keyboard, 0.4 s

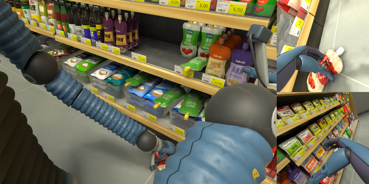R 286 209 341, 33 26 91, 94 0 -34, 116, tips 15 -27 139, 23 111 142, 6 111 142, -11 111 137. L 103 845 610, -6 97 24, -97 0 -26, 54, tips 15 -3 143, 23 -71 142, 6 -73 143, -11 -76 138. Camera 866, -1 58 81, 100 2 0

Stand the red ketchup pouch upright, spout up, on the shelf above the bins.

L> d1 x17 thumb 0 4 -1 index 0 6 0 middle 1 4 0 ring 0 4 0
